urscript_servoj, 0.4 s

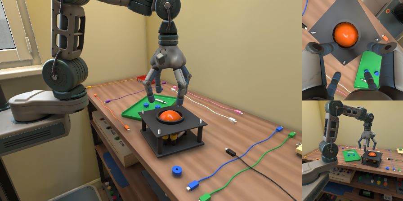R joints 39 3 8 103 -1 69 -126, 451 -341 130, 0 0 -100, 10 99 0, 106, tips 0 -63 157, 62 0 157, 0 62 158, -62 0 158. Torso joints 572. Base. Camera 95 -787 345, 50 78 -38, 83 -55 -3
servoj([0.6854, 0.0522, 0.1387, 1.7909, -0.0131, 1.2111, -2.1935])
rq_move(87)
set_thumb([0.000, -0.063, 0.157])
set_index([0.062, 0.000, 0.157])
set_middle([0.000, 0.062, 0.158])
set_ring([-0.062, 0.000, 0.158])
set_torso([0.572])
set_base([0.000, 0.000, 0.0000])

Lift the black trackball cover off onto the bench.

servoj([0.7748, 0.0930, 0.1928, 1.7298, -0.0065, 1.2203, -2.2343])
set_ring([-0.063, 0.000, 0.158])
